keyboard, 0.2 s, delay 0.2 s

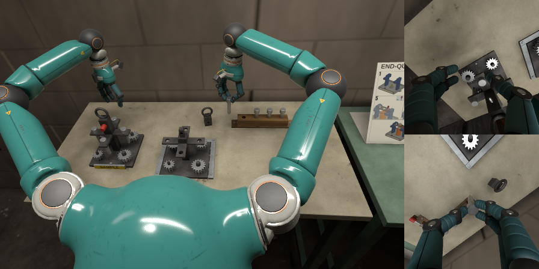R 62 550 755, -6 100 6, -72 -8 69, 11, tips 0 -15 144, 12 13 146, -12 14 146. L -375 555 785, 0 100 0, 77 0 -64, 48, tips 0 33 145, 12 -32 147, -12 -32 147. Base. Camera 1571, -5 70 72, 100 7 0

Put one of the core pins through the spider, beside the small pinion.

R> a37 r9 s20 q7 x11
